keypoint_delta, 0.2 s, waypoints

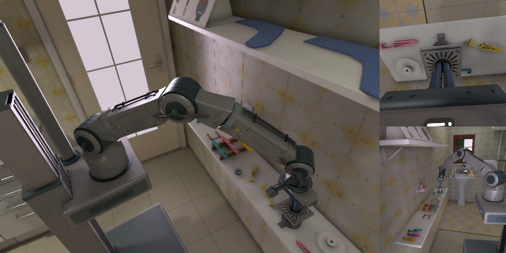R 278 680 445, 14 99 6, -40 0 92, 4. Base. Camera 768, -6 59 81, 99 10 0

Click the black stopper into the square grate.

R500501501499500504503500496 B500500500
